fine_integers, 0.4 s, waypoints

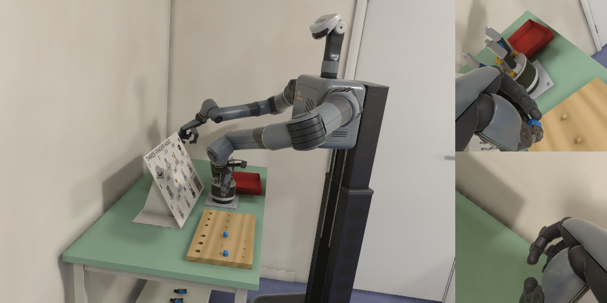R 527 -478 169, -1 0 -100, 94 -33 -1, 7, tips 17 30 107, 25 63 109, 6 44 75, -13 40 67. L 428 59 135, -1 0 -100, 31 95 0, 6, tips 16 -36 123, 24 -57 125, 6 -59 124, -14 -43 56. Base. Camera 692 1313 679, -20 -94 -29, -98 18 8
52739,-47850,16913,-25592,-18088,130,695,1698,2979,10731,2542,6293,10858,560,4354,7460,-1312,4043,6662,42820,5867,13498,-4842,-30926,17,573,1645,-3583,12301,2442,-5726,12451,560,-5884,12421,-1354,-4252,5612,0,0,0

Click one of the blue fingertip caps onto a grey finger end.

52716,-47886,16916,-25585,-18086,121,692,1692,2988,10730,2530,6300,10854,560,4355,7471,-1314,4042,6672,40398,-2206,19224,-12693,-28548,-111,0,1831,-4903,11864,2344,-4953,12178,560,-5267,12161,-1341,-4238,5629,1,2,1
